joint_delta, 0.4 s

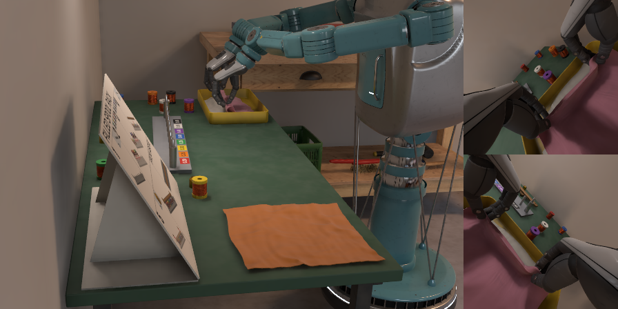R joints 74 55 -71 101 51 -61 42, 583 -268 53, -3 0 -100, 99 14 -3, 0, tips 16 39 124, 21 53 125, 4 54 124. L joints 89 -6 -92 67 45 -72 73, 582 -104 54, -3 1 -100, -99 13 3, 0, tips 17 -39 123, 21 -54 125, 4 -55 125. Torso joints 231. Base. Camera 898 1695 535, -17 -92 -34, -98 18 3

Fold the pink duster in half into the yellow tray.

R490469497439483538482499t501507498i499494498m500499499 L482481493426485553474499t499495498i500505498m500501499 T501 B500500500
